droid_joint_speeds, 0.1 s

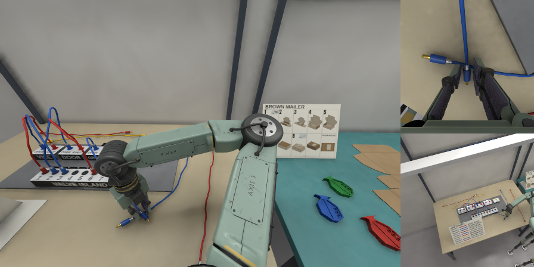R joints 29 108 -82 134 -70 85 51, 479 212 26, -2 -3 -100, 80 -60 0, 23. Torso joints 618. Base. Camera 244 3 515, 82 2 -57, 3 -100 0

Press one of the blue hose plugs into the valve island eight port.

[0.00, 0.00, 0.00, 0.00, 0.00, 0.00, 0.00, 0.81, 0.000, 0.000, 0.000, 0.00]
